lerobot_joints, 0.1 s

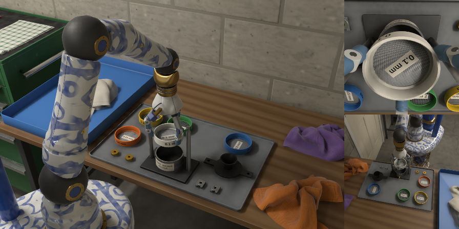R joints -3 15 13 114 -4 51 -66, 443 101 148, 0 0 -100, 10 100 0, 88, tips 0 -53 147, 45 25 147, -44 25 147. Torso joints 498. Base. Camera -129 -690 912, 49 65 -58, 79 -61 -3
{"j1.pos": -3.4, "j2.pos": 15.2, "j3.pos": 12.9, "j4.pos": 114.0, "j5.pos": -4.1, "j6.pos": 51.3, "j7.pos": -65.8, "grip.pos": 62, "thumb_x.pos": 0.0, "thumb_y.pos": -53.1, "thumb_z.pos": 146.6, "index_x.pos": 45.3, "index_y.pos": 25.2, "index_z.pos": 146.8, "middle_x.pos": -43.9, "middle_y.pos": 25.5, "middle_z.pos": 146.9, "t1.pos": 498.2, "forward.pos": 0.0, "left.pos": 0.0, "turn_left.pos": 0.0}

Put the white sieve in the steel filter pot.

{"j1.pos": -3.9, "j2.pos": 18.3, "j3.pos": 12.6, "j4.pos": 116.3, "j5.pos": -5.3, "j6.pos": 45.8, "j7.pos": -64.8, "grip.pos": 51, "thumb_x.pos": 0.0, "thumb_y.pos": -42.5, "thumb_z.pos": 145.9, "index_x.pos": 31.5, "index_y.pos": 16.9, "index_z.pos": 145.6, "middle_x.pos": -31.1, "middle_y.pos": 17.7, "middle_z.pos": 145.5, "t1.pos": 498.3, "forward.pos": 0.0, "left.pos": 0.0, "turn_left.pos": 0.0}
